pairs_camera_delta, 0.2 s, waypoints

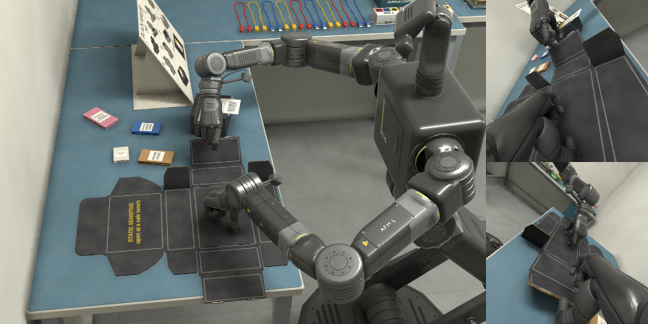R -79 -50 1792, -2 82 57, 2 57 -82, 29, tips 16 17 107, 16 77 107, 6 44 74, -10 40 66, -22 39 60. L -44 153 1649, -3 77 64, 54 55 -64, 29, tips 15 -16 107, 16 -78 108, 6 -43 74, -10 -40 66, -22 -39 60. Base. Camera 1175, 1 -77 -64

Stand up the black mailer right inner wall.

R: position x=+5 y=+14 z=-30 rotation rx=-0.1 ry=+0.1 rz=-0.4 grip=-3 thumb thumb_x=+1 thumb_y=+3 thumb_z=-2 middle middle_x=+0 middle_y=+0 middle_z=-1 ring ring_x=+0 ring_y=+0 ring_z=+0 little little_x=+1 little_y=+0 little_z=+0 | L: position x=+1 y=+11 z=+8 rotation rx=-0.1 ry=+0.7 rz=-0.3 grip=+2 thumb thumb_x=-2 thumb_y=+0 thumb_z=+1 index index_x=-1 index_y=-4 index_z=+2 middle middle_x=+0 middle_y=+0 middle_z=+1 ring ring_x=+0 ring_y=+0 ring_z=+0 little little_x=+0 little_y=+0 little_z=+0 | base forward=+0 left=+0 turn_left=+0.0
